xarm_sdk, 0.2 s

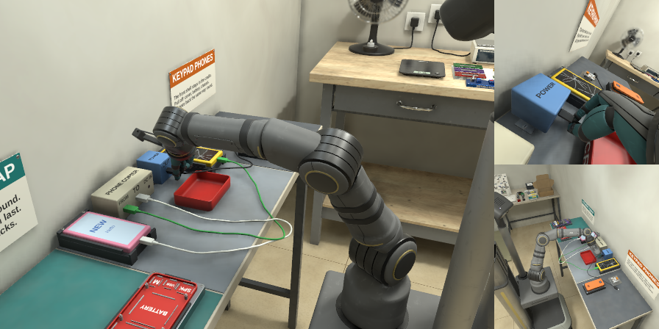R 535 -57 872, 31 -2 -95, -7 -100 0, 0, tips 11 35 103, 14 45 105, 6 37 57. Base. Camera 68 742 1377, 31 -83 -46, -94 -35 0
arm.set_servo_cartesian([534.7, -57.3, 872.2, -179.8, -18.1, -4.2])
arm.set_gripper_position(0)
arm.move_thumb(10.8, 34.8, 103.1)
arm.move_index(13.7, 45.4, 105.3)
arm.move_middle(5.7, 36.7, 56.6)
base.move(0.0, 0.0, 0.0)

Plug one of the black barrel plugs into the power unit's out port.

arm.set_servo_cartesian([533.1, -58.3, 874.9, -179.9, -18.1, -3.8])
arm.set_gripper_position(186)
arm.move_thumb(13.3, 18.5, 104.9)
arm.move_index(12.7, 62.4, 104.3)
arm.move_middle(5.7, 36.7, 59.6)
base.move(0.3, 0.1, 0.0)
